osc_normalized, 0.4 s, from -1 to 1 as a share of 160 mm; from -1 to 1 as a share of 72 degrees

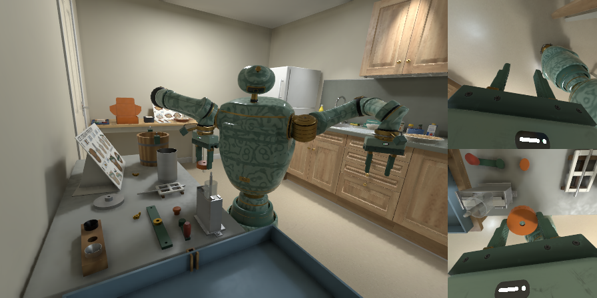R 438 -58 961, 0 -1 -100, -31 -95 1, 57. L 166 525 984, 0 1 -100, 9 -100 -1, 50. Base. Camera 1072 386 1232, -84 -47 -26, -50 86 5

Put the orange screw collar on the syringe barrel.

[0.297, 0.351, 0.210, -0.002, 0.000, 0.118, 0.09, 0.000, 0.000, 0.000, 0.000, 0.000, 0.000, 0.09, 0.000, 0.000, 0.000]
